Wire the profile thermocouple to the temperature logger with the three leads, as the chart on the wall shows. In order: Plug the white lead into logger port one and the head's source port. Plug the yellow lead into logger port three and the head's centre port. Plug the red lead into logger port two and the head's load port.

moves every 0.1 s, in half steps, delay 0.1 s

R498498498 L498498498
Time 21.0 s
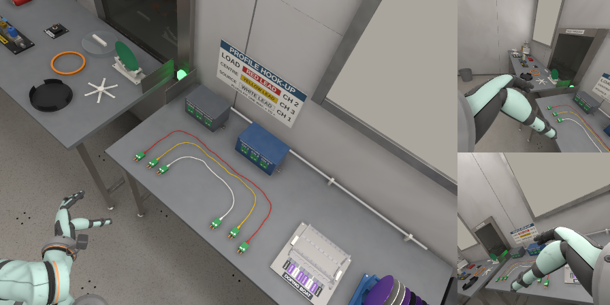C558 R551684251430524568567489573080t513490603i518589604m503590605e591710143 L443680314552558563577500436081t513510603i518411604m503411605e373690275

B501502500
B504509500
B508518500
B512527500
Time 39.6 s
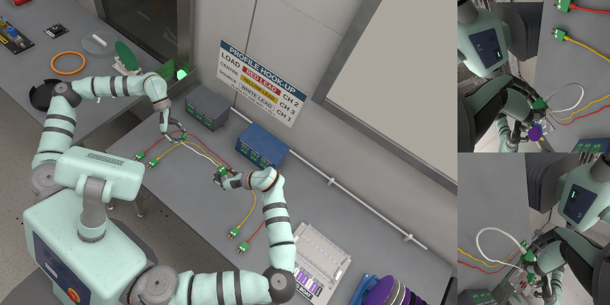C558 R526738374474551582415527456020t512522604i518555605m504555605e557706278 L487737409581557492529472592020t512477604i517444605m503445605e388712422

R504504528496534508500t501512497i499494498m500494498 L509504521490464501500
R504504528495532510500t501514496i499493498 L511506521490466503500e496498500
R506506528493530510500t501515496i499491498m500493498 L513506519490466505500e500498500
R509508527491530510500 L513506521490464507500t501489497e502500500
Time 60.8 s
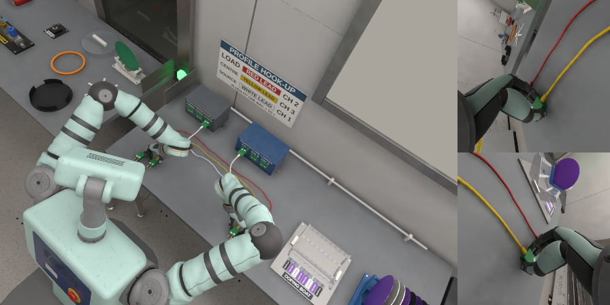C558 R540775334481596478577500437023t513521604i518557605m503556605e546689300 L460775401481596477577500436022t513478604i517442606m504443606e426690407

R498470498t501515496i500490497m500494498 L498472500t501488496i500506498m500505498
R496454498t500510498i500494499 L496454498t500491498i500504499
R496444498m501495499 L496442498
R498442498 L498442498
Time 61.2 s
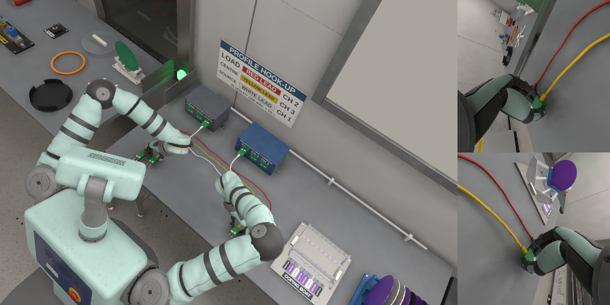C558 R540768334481596478577501437020t513523604i518556605m503556605e544684297 L460768401482596477577499436021t513477604i517443605m503444605e424684406

R498448500 L498450498m500504499
R498468500 L498470500
L498488500
hold
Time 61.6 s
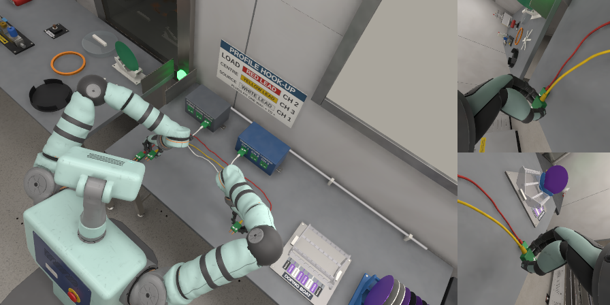C558 R540759334481596478577501437020t513523604i518556605m504556606e543680295 L460759401482596477577499436021t513476604i517443605m503443605e422680404

hold
R498484502498510500500 L502484498498490500500
R496470506498522502500 L504472498496478498500
R494466508498528506500 L504466498494472498500
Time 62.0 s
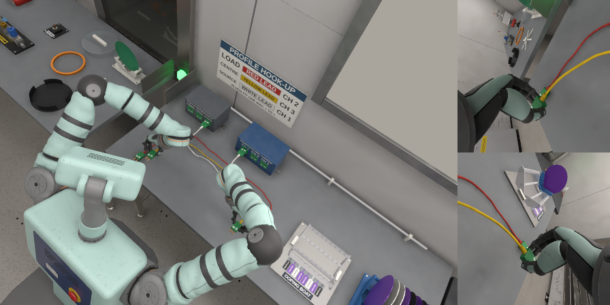C558 R540756335478595479572501431020t513523604i518556605m504556606e542679295 L460756401484595474582498443021t513476604i517443605m503443605e421679403

R494466508498532508500 L504466498490468497500
R498468508499532510500 L506470502488466497500
R499470510499532512500 L506472504488466497500
R499474510499532514500 L504474504486466495500
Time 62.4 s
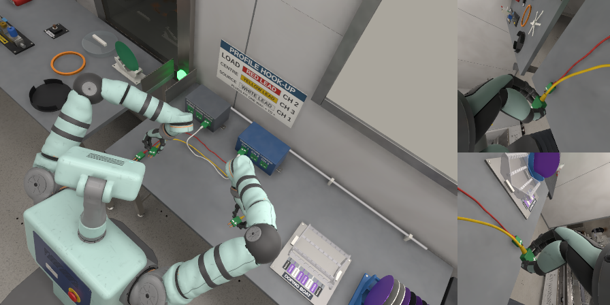C558 R539750337468593483555504417020t513523604i518556605m504556606e541678295 L462750401493593465592493462021t513476604i517443605m503443605e419679405

R500478508501532514500 L502476504484468493500
R500478508503532516500 L502480504484468493500
R500480508503532516500 L504482506484468491500
R501482510505532516500 L504482508485470489500
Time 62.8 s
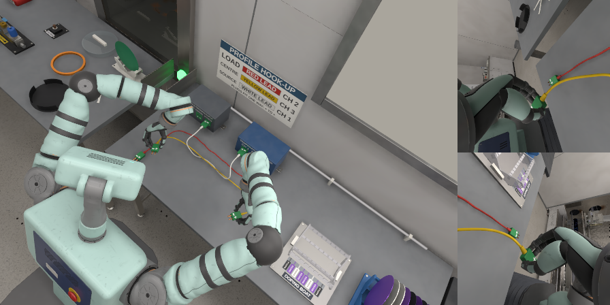C558 R539746339454589494532511406020t513523604i518556605m504556606e543680294 L464746402507589454598486488021t513476604i517443605m503443605e413682408

R501482510507532518500t502510497 L502482508485470489500
R501484510509530519500 L504484508485470489500
R501486510509530517500 L504486508485470489500
R501486510509530517500 L504486508485468487500
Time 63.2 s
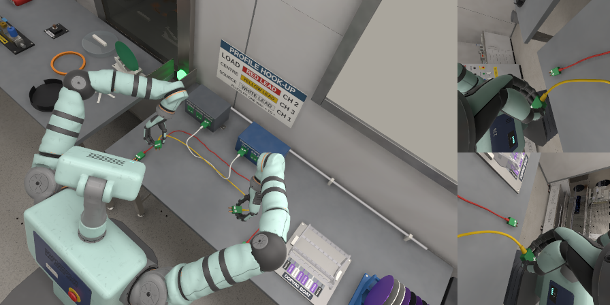C558 R539742343443581511507519402020t514523604i518556605m504556606e546684290 L466742404526581448597478513021t513476604i517443605m503443605e407685412

R501488510511530517500 L504488508485468487500e471518514
R501488510513532515500 L503488510487470487500e473514511
R503488510513532515500 L503490510487470485500e469518512
R503490512511532515500 L504490508487470485500e471518512
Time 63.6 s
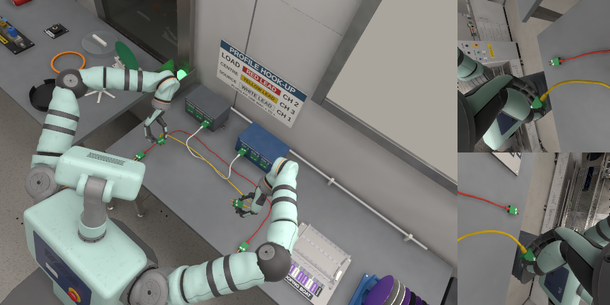C558 R540740346439572532481526405020t514523604i518556605m504555606e550688284 L468740406546572448588471538021t513476604i517443605m503443605e399689415

R501490514511532513500 L503490510489470487500
R501492514513532513500 L503492512489468487500
R503494514513532513500t500511497i499494498m500495498 L505494512491468485500
R505494516511532511500 L507494514491468487500
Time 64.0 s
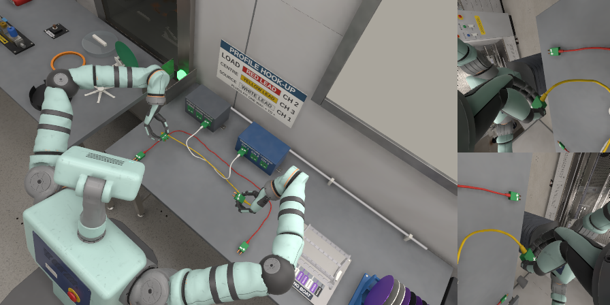C558 R541738350443562553455531416020t514523604i518556605m504555606e552691278 L470738409565562456572467561021t513476604i517443605m503443605e390692417

R503494516512532509500t499510497 L507494514491468489500
R503494518512534509500 L507496514493468490500
R505496520510536509500t500512497 L507496514493466490500
R505498520506536508500t500514496i500493498m500495498 L509498517492466492500
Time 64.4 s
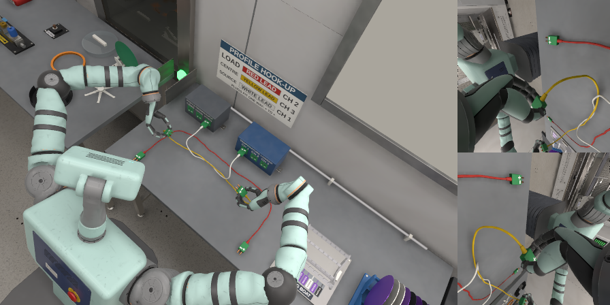C558 R543737355455553571434533433020t513522604i517556605m504555605e553694272 L473737413579553470552467579021t513476604i517443605m503443605e383695417

R505500520504534506500t501515496i500492498m500494498 L511500519492466494500
R507500522504534506500 L511502519492464496500
R507502524502536508500 L511502519492464498500
R507504526498536508500t500515496e500498500 L511502519492466502500e494498496
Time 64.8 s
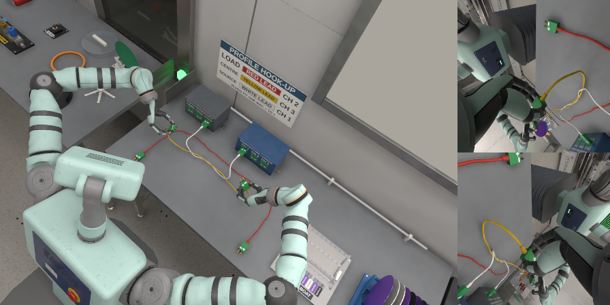C558 R545738361473549583416530454020t513523604i518556605m504555605e553696268 L476738418587549490527470592021t513476604i517443605m503443605e378696417

R507504526496536508500e498494506 L513504521492466504500
R507504526494534508500t500513497i500493498 L515506521490466503500
R509506525492534508500t500515496i500492498 L513508521490466505500
R509510525489532509500t500510498i500495499m500495498 L513508521490466507500
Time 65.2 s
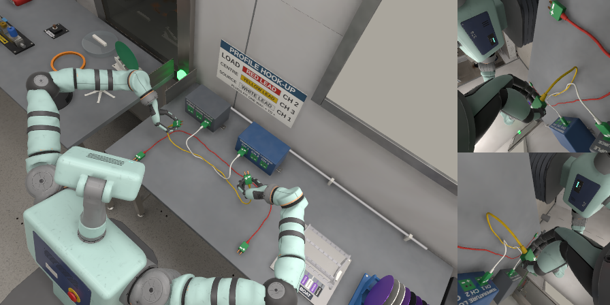C558 R548740368493552585405523478020t513523604i518556605m504555605e553694269 L479740424585551509503478598021t513476604i517443605m503443605e377696417

R509510525487532509500t500510497 L513510519487466509500
R509510525487532509500 L513512519487468511500
R507510524487532511500t500512497i500494498 L515510519487468511500
R509512525485532511500t500510497i500495498 L515512519487468511500
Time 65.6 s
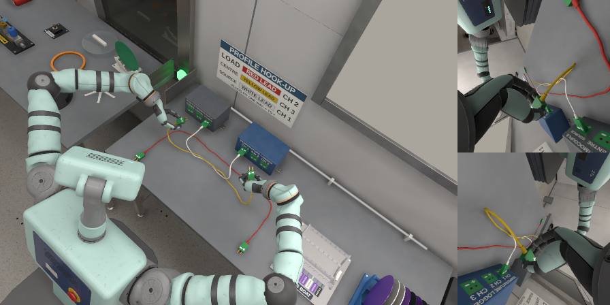C558 R551743374509560579401514500020t513523604i518556605m503555605e553693272 L482743429577559524480487597021t513476604i517443605m503443605e379695417

R509514523483530511500 L513512519487468513500m501505498
R507512520483530511500t500511497 L513512517485470513500
R509512521483530513500t500510497i499495499 L511514517485470513500
R509514521481528513500 L511514517485472515500
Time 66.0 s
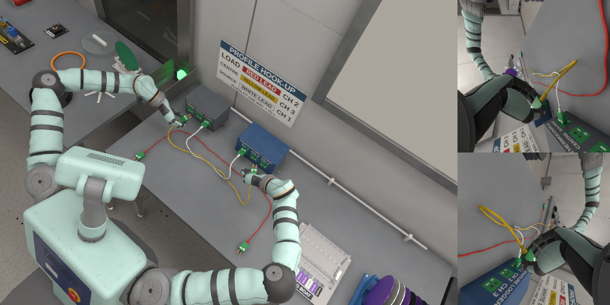C558 R554747379520571567403507522020t513523604i518556604m503555605e552691279 L485747434563570534458494591021t513477604i517443605m504443605e384692417

R507514520481526513500 L513514515485472517500
R507514518481526513500 L513514515485472517500e548482495
R509514517479526513500 L511514515483474517500e550486495
R509514517477526513500 L511514513483476519500t500490497
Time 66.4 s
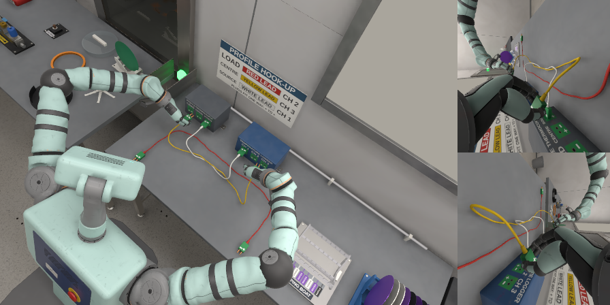C558 R556752383524583551409501541020t513523604i517556605m503555605e550689288 L488752438546581536440498580021t513477604i518443605m504443605e393688415

R507516516477522513500e493510552 L511516513483478521500t500491497
R509516517477520515500e495518550 L511516515481480519500
R511520517479518513500e495524550 L511520513481482517500t500491498e548522505
R509524517485512509500 L511524515487486513500e540532508
